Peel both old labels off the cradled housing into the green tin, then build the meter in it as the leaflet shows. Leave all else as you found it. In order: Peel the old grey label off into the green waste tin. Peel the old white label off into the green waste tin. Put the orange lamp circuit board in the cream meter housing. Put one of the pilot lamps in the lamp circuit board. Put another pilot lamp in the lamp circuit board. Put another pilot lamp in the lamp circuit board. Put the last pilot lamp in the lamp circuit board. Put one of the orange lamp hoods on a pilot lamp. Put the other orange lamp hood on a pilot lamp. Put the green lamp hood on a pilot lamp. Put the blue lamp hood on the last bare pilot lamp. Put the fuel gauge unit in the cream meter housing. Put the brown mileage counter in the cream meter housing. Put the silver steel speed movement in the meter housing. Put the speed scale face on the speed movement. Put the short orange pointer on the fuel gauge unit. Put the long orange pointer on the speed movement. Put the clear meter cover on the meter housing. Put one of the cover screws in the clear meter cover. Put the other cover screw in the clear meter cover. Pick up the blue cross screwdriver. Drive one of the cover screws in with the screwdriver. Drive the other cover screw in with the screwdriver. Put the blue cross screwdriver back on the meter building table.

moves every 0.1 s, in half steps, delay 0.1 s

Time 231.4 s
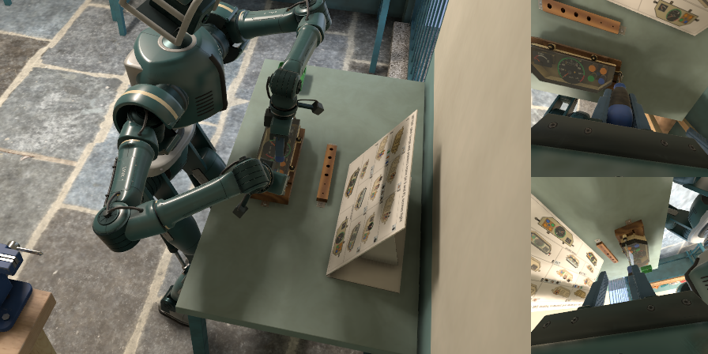C547 R509754480523575563406500534043e427737429 L515759512500600500495500400029e535704585

L497500501500388500500
L497500501500388500500
L497500501500386500500e480466503
L497500501500386500500
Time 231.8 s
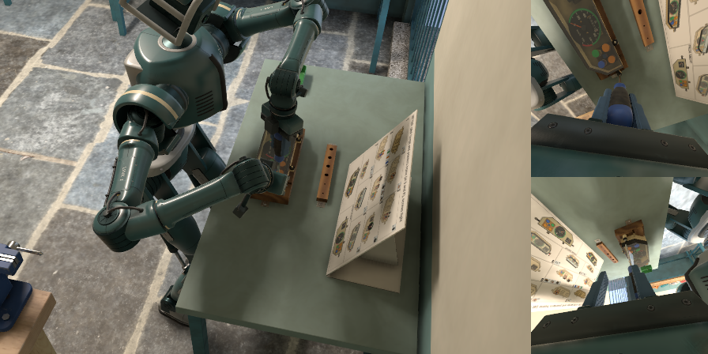C547 R509754480522575563406500534043e427737429 L515759512500600500580500439029e530695585

L497500501500386500500
L497500501502386501500
L498500499502388501500e471464495
L499500497500388500500
